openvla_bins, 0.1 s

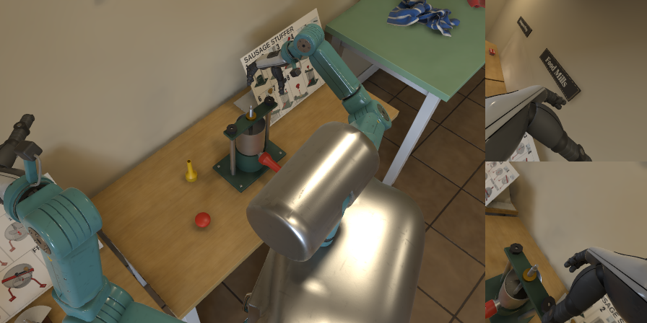R 72 -236 1306, -3 61 79, -90 -36 24, 90, tips 15 -6 124, 24 100 125, 6 99 125. L -374 -41 620, -28 -72 63, 95 -32 5, 96, tips 15 12 123, 21 -106 124, 4 -106 125. Base. Camera 2048, 0 -57 -82

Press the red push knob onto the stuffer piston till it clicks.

116 139 126 123 129 130 239 128 128 128 128 128 128 128 128 128 128 128 128 128 128 128 255 128 128 128 128 128 128 128 128 128 128 128 128
